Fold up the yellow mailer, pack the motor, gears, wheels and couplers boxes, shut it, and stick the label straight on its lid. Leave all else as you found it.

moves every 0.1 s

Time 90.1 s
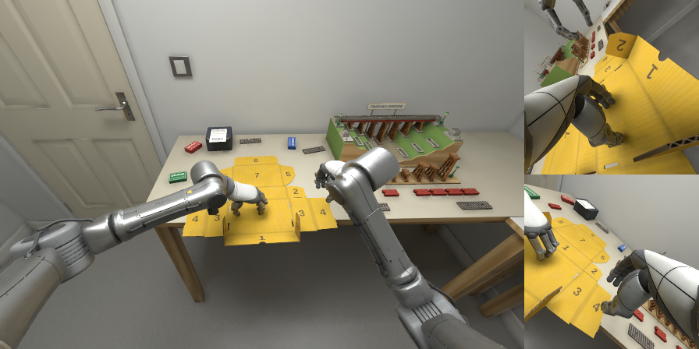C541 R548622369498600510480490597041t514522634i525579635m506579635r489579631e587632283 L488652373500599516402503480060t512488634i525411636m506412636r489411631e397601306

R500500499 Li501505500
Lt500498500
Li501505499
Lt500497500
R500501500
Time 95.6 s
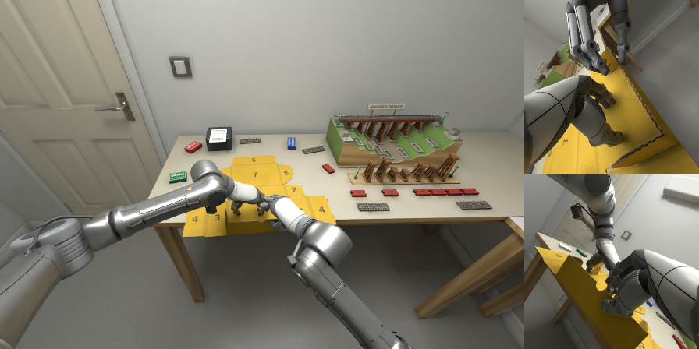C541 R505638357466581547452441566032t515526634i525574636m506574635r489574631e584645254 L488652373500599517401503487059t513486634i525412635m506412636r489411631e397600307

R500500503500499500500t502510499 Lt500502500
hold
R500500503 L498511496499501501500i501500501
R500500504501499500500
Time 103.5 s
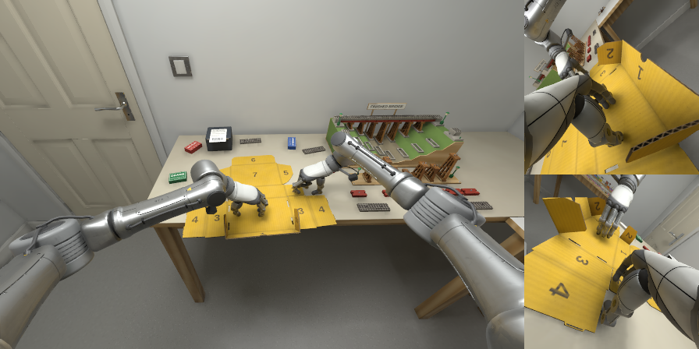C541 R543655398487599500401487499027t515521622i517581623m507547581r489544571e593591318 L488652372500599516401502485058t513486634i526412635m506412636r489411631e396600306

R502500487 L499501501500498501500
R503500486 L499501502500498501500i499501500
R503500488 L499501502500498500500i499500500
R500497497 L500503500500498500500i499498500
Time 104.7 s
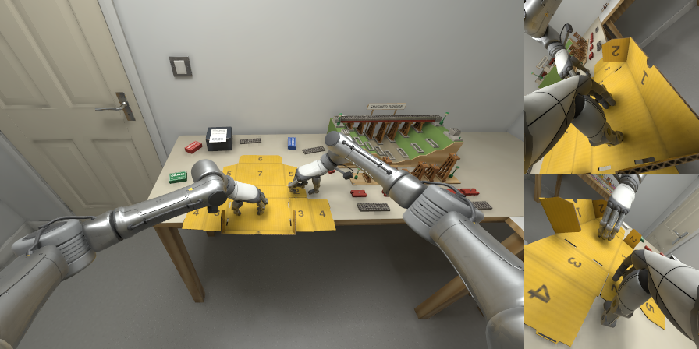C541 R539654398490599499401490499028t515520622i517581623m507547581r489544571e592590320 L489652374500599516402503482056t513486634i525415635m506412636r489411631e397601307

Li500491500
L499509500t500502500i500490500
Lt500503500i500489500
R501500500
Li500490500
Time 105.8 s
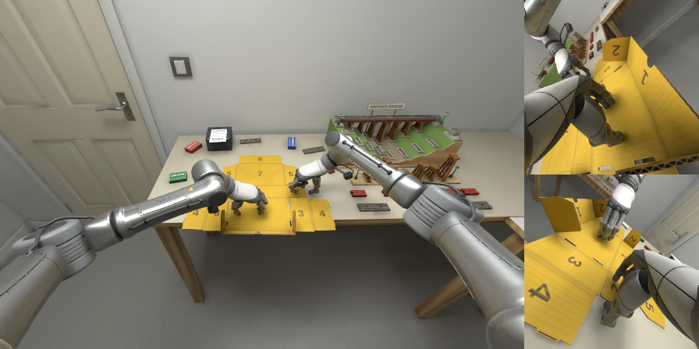C541 R539654398490599500401490499028t515520622i517581623m507547581r489544571e591590320 L489652374499599516402502482059t513486634i524411635m506412636r489411631e397601307

R500504502500502500500
R500504502500502500500 Lt499504500
R498502501 Li501492500
R495501500
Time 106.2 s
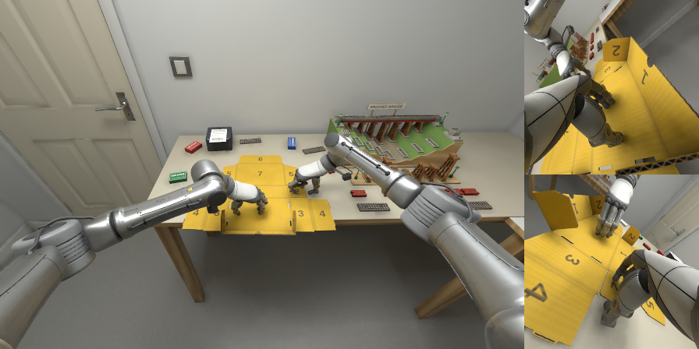C541 R539655399490599500401490502028t515520622i517581623m507547581r489544571e591591320 L489652374500599516402503482060t512487634i525411636m506412636r489411631e397601307

R493501500
R493500499t500501501
hold
R498500499
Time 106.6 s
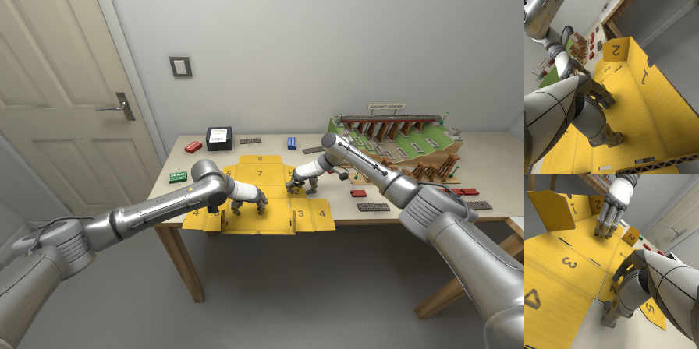C541 R536655399490600500401490502029t515519622i517581623m507547581r489544571e590591320 L489652374500599516402503482060t512487634i525411635m506412636r489411631e397601307

R499495500500500502500
R498489500500500503500t500502500
R497485500500500504500
R496484499500500506500
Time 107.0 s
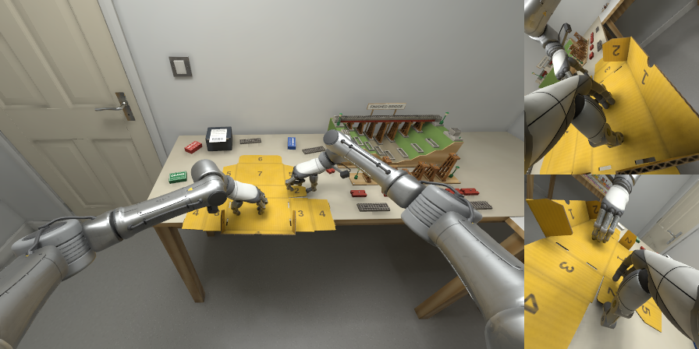C541 R536651399486599500401486502030t514518623i517581623m507547581r489544571e591590320 L488652374500599516402503482060t512487634i525411635m506412636r489411631e397601307

R495483499500500508500t501504499
R493482500500500510500t501505499
R491483500500500512500t501506499 Li502493501
R490485500500500512500
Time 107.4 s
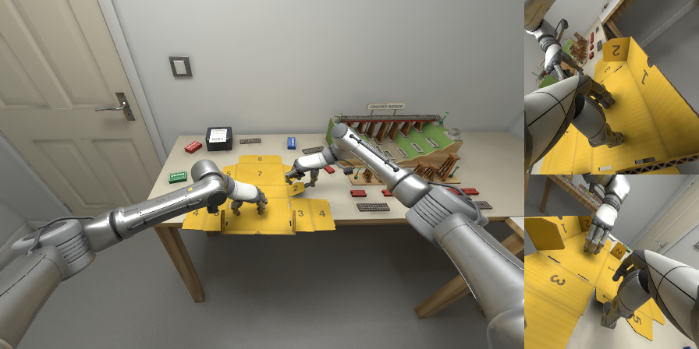C541 R533643399473596500404473502030t514518622i517581623m507547581r489544571e593591319 L488652374500599516402503482060t512488634i525411635m506412636r489411631e397601307

R488488499500499512500e495501501
R486491499500499511500t501506500 Lt500501500
R483494499500500508500 Li501492500
R482498499500500506500t501505501
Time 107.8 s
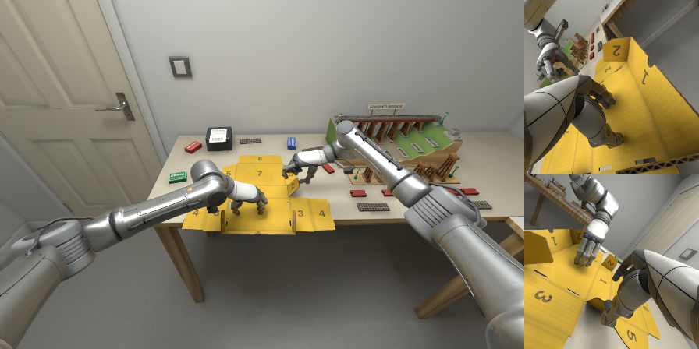C541 R528638400459591501409459502026t515522621i517581623m507547581r489544571e592591319 L488652374500599516402503482061t512489634i525412636m506412636r489411631e397601307

R487501499 Lt500500501
hold
Rt499496503
Rt499494503 Lt500501500
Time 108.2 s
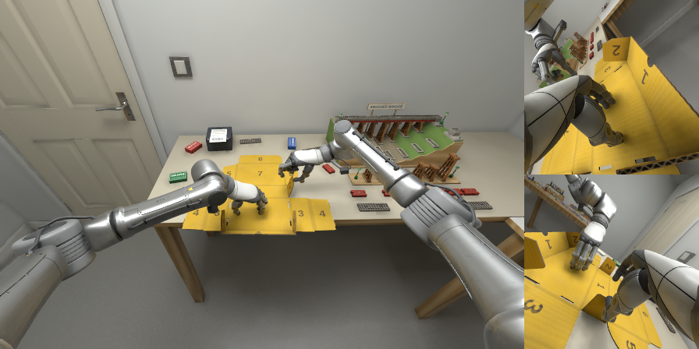C541 R525637400457590501410457501020t516528620i517581623m507547581r489544571e591592320 L488652374500599516402503482060t512487635i525411636m506412636r489411631e397601307

R498504498t499492503
R492504498500500503500t498491504 Lt500498500i500499500m500501500
R486504498500500505500t498491504 Lt500491499i500505499m500503499
R485506498500500504500t498490504 Lt501488498i499507499
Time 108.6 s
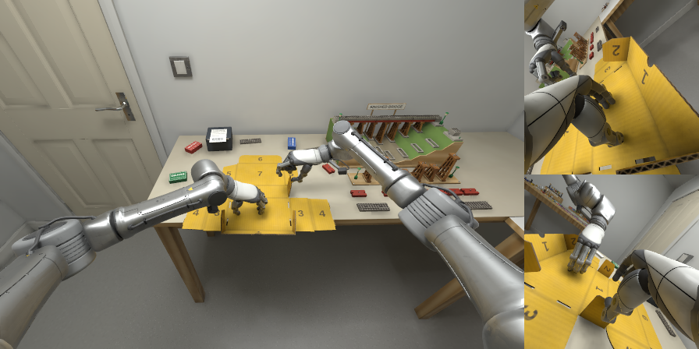C541 R523636400454589501411454501022t516526621i517581623m507547581r489544571e589592320 L488652374500599516402503482060t512488634i525411636m506412636r489411631e397601307

R486508498499500503500t498489503 Lt500490499
R487511498499500500500t498487503 Lt500492499i500505500m500499500
R487510500500500497500 Lt500497500i500503500
R486511500501501491500 Lt500498500
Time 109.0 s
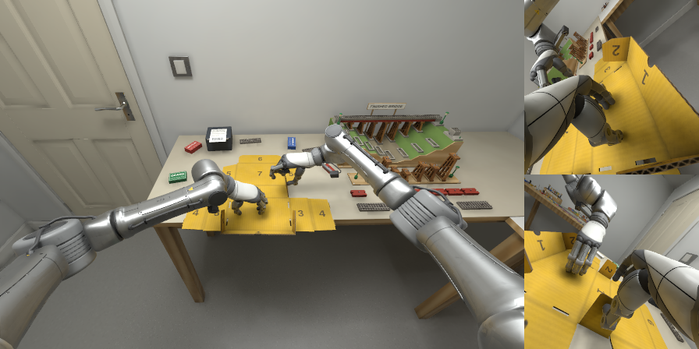C541 R516640400454589500411454501034t514514624i517581623m507547581r489544571e585594320 L489652374499599516402502482055t513484633i525412635m506414635r489411631e397600307

R483514499500500486500t500501499 Lt500499500i500502500
R481517499500500484500t501503499 Lt500500501i500501501m500499501
R482520499500500484500t501505499 Lt500501501
R485519500500500487500t501505499e480492507 Lm500499500
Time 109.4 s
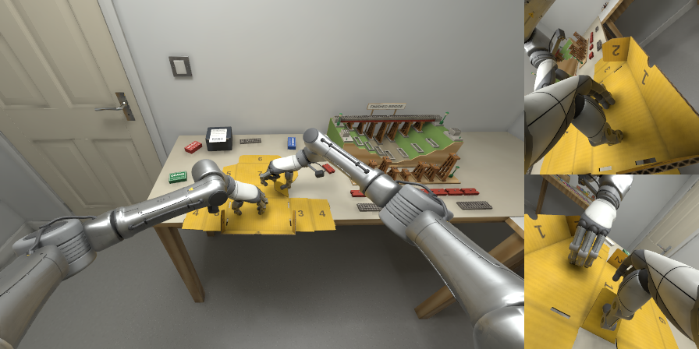C541 R509648399475597500403475502033t514515623i517581623m507547581r489544571e579592323 L489652374499599516402502482055t513484634i525412635m506412636r489411631e397601307

R489517500500500492500t501505499
R494510500501500496500t501504499 Lt499502500
hold
hold
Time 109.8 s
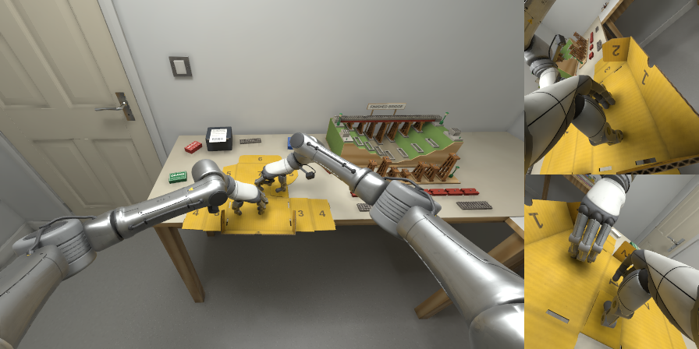C541 R507652400483599500401483501028t515520622i517581623m507547581r489544571e575591325 L489652374500599516402502482056t513484634i525412635m506412635r489411631e397601307

Rt501502500
hold
R502498499t500502501
R515486499
R530474499
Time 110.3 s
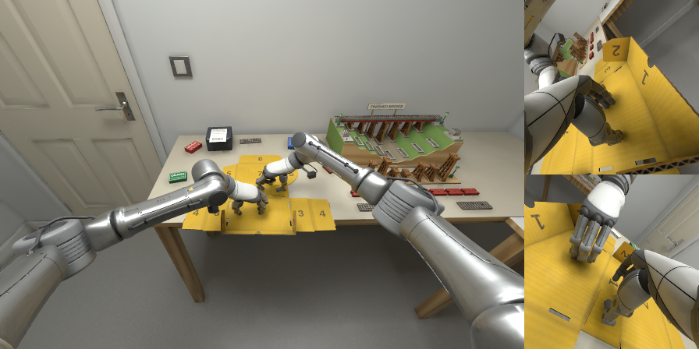C541 R510650400483599501401483501026t515522622i517581623m507547581r489544571e578590324 L489652374500599516402503482055t513483634i525412635m506412635r489411631e398600307

R541478499500500499500
R543486499499500497500t500499500
R529476499499500493500t500498500
R512465500499500490500e509473507 Li500499500
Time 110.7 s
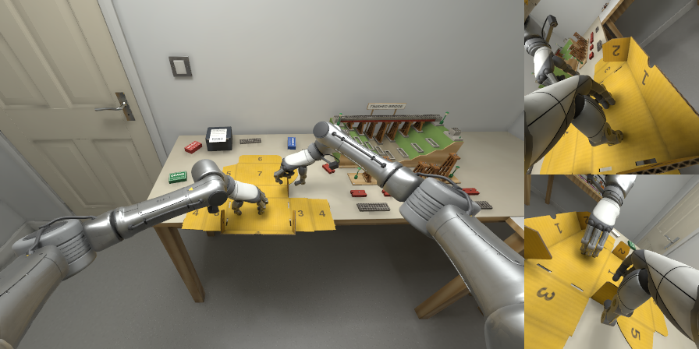C541 R525640399488599500401488502027t515521622i517581623m507547581r489544571e590586322 L489652374500599516402503482056t513484634i525413635m506412635r489411631e397601307

R502474500500500493500 Li500499500
R499491499500500497500
hold
hold
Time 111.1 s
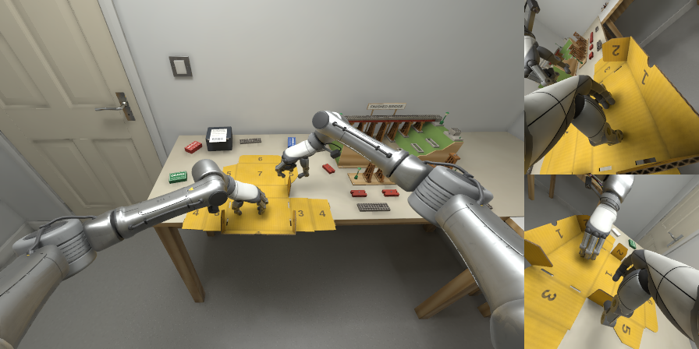C541 R527634399495600500400495502028t515520622i517581623m507547581r489544571e592580324 L489652374499599516402502482056t513483634i525412635m506412635r489411631e397600307

hold
Rt499498503i500504505m500500504r500499501
Rt498490509i502514511m499501521r499498514
Rt495479511i504524511m498523544r498508540
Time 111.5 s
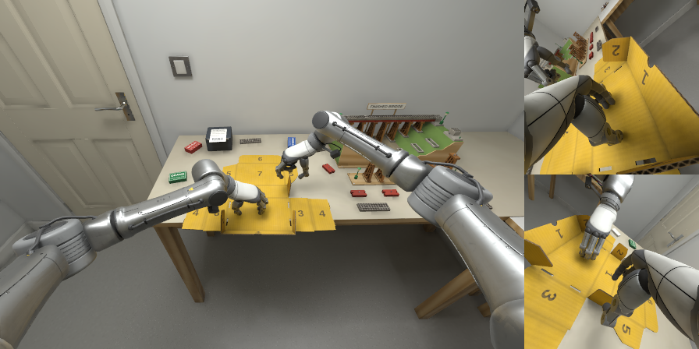C541 R526634399495600500400495502038t513515629i517591632m506546594r489541579e592580324 L489652374499599516402502482056t513484634i525412635m506412635r489411631e397600307

Rt495475508i504522507m499557549r497548557
Rt497480502i506516501m501561532r498567545
Rm502543511r499560520
Rt499495499i504503499m501519500r503530501
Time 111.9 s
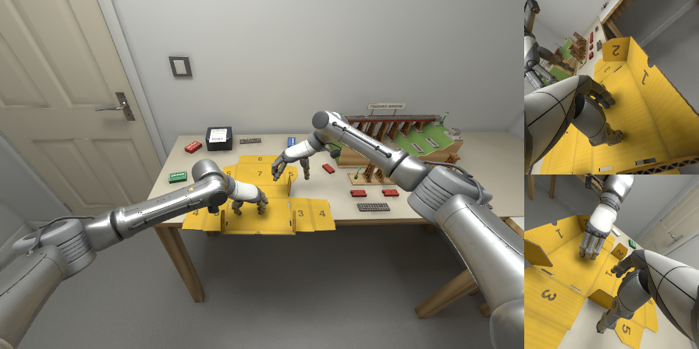C541 R526634399495600500400495502099t509492634i523609636m506606636r486602633e592580324 L489652374499599516402502482056t513484634i525412635m506412635r489411631e397600307

Rr502511498
Rt501503500i501503499m500498499r502500499
R499500500499500499500t501508501i500499499m500492500r500495500
R499500500499499497500t502510500i500495499m500489500r500491500
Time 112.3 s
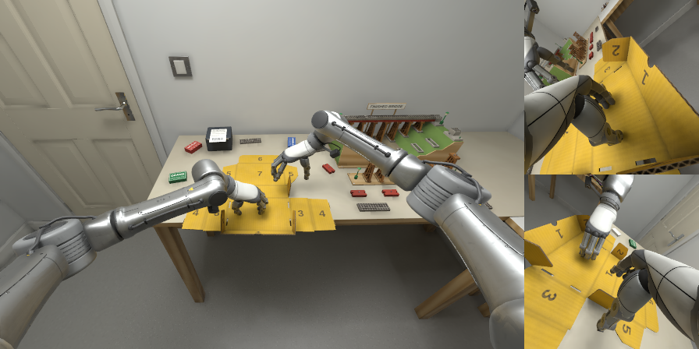C541 R526634399496600499400496501095t510495634i524606637m506607635r489608631e591580324 L489652374499599516402502482056t513484634i525412635m506412635r489411631e397600307

R499500500499499497500t502511500i500493499m500489500r500489500
R499500499499500497500t502511500m500489500r500489500
R499501499499500497500t502511500i500495499m500489500r500489500
R499501499499499496500t502511500i500493500m500489500r500489500
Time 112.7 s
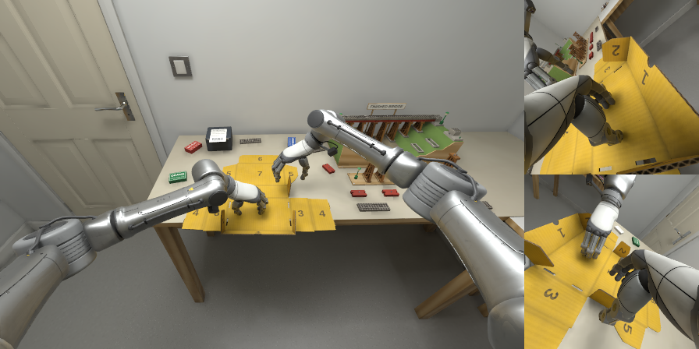C541 R526634399501600498400501501071t512509634i524599635m506593635r489594631e589579325 L489652374499599516402502482056t513484634i525412635m506412635r489411631e397600307

R499501500499499496500t502511500i500490500m500489500r500489500
R498500500500499497500t502511500i500489500m500489500r500489500
R498500499500499497500t502510500i500489500m500488500r500489500
R499501499499499497500t501509500i500489500m500490500r500489500
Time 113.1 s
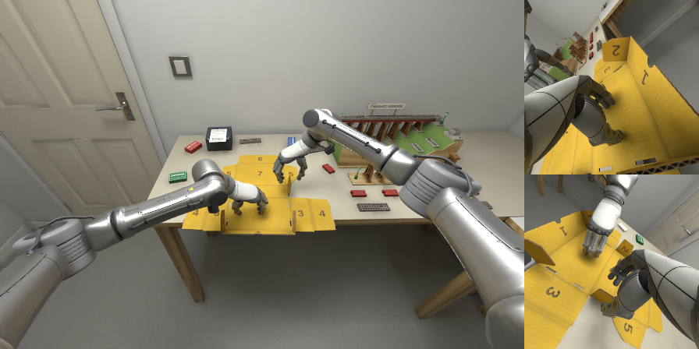C541 R526635399506600497400506499044t514522634i524586635m506579635r489580631e587578326 L489652374499599516402502482056t513484634i525412635m506412635r489411631e397600307

R500503499t501507500i500489500m500495500r500495500
R500505499t500501500i500490500m500497500r500496500
R500505500t500501500i500495500r500498500
R500505500t500498500i501500500m501500500
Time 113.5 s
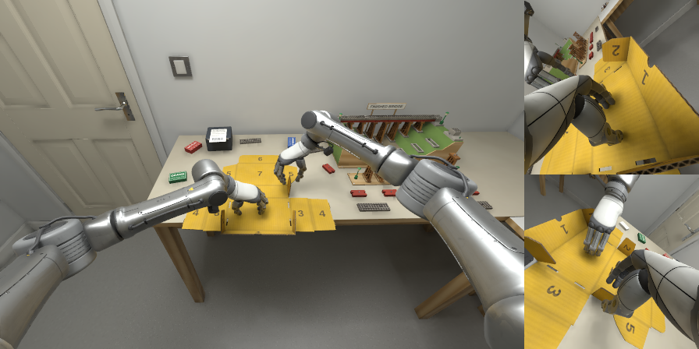C541 R526637399507600496400507499033t514525634i524575635m506574635r489575631e586578326 L489652374499599516402502482056t513484634i525412635m506412635r489411631e397600307

R500505499t500505499i500498499m500498499
R500506499t500500501i500498500m500499500
R499506499t500499500i499500500m500501500
R499505500t500505499i500497499m500499500
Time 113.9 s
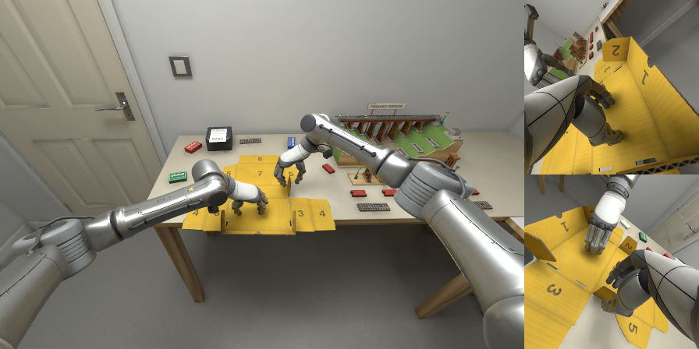C541 R526639399507600496400507499033t514526634i524574635m507574635r489574631e585580326 L489652374499599516402502482056t513484634i525412635m506412635r489411631e397600307

R500505500t500501500i500499500m500500501
R500505499t500505500i500497500m500499500
R499505499t500510498i500495499m500497499
R499505500t500499501i500501501m500501500
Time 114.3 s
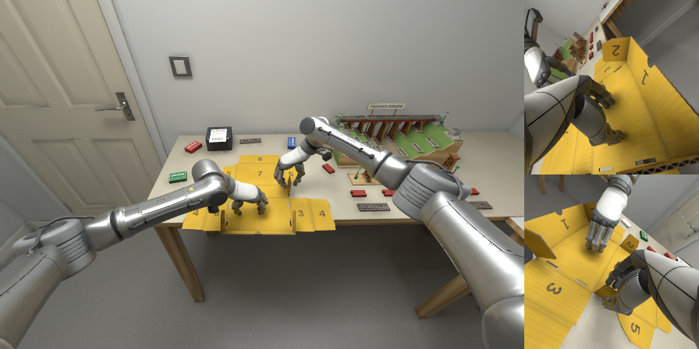C541 R526642399507600496400507499021t516534633i524570634m507572635r489574631e584581326 L489652374499599516402502482056t513484634i525412635m506412635r489411631e397600307

Ri500503501
Rm500502501
Rt500501500i500498500m500498500r500498500
Rt501506500i500494500m500495500r500495500
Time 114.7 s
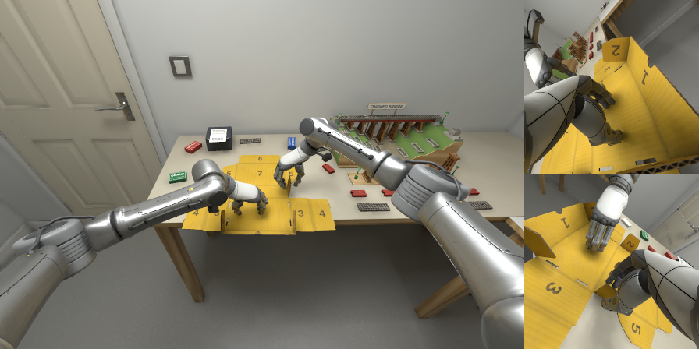C541 R526642399507600497400507499027t515529634i525572636m507573635r489573631e584581326 L489652374499599516402502482056t513484634i525412635m506412635r489411631e397600307

R500500499m500495500r500495500
Rt501505500i500494500m500495500r500495500
Rt501505500i500494500m500495500r500495500
Rt501504500i500494500m500495500r500495500
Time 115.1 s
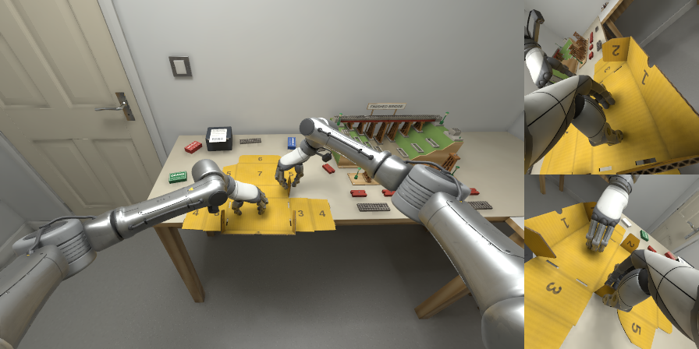C541 R526642399507600497400507499015t516535634i525566636m507567635r489568631e584581326 L489652374499599516402502482056t513484634i525412635m506412635r489411631e397600307

Rt501504500i500494500m500495500r500495500
Rt501504500i500493500m500495500r500495500
Rt501504500i500493500m500495500r500495500
Rt501505500m500495500r500495500
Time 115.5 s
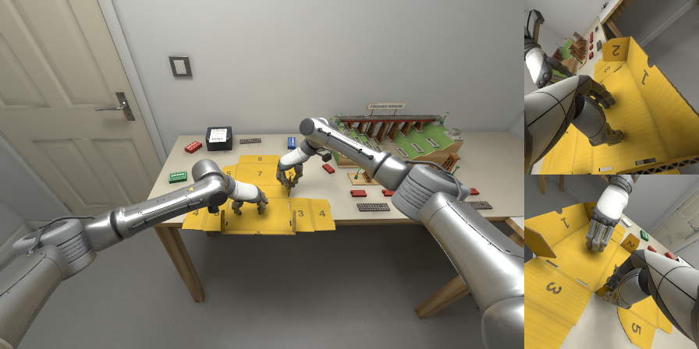C541 R526642399507600497400507499003t517540635i525558637m507560636r489561632e584581326 L489652374499599516402502482056t513484634i525412635m506412635r489411631e397600307

Rt500500499i500497499m500495500r500495500
Rt500504498i499494498m500499499r500494500
Rt501512496i498491497m500499499r500493500
Rt502520493i498488495m500497497
